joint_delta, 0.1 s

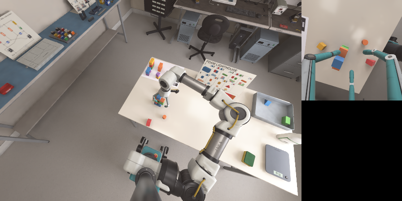R joints 117 16 -101 90 -70 85 82, 494 69 195, 0 0 -100, -98 19 0, 80, tips 0 -46 199, 40 23 200, -40 23 199. Torso joints 267. Camera 129 19 989, 38 16 -91, 38 -93 0

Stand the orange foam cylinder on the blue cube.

R480552473608464453599501i500500500m500500500
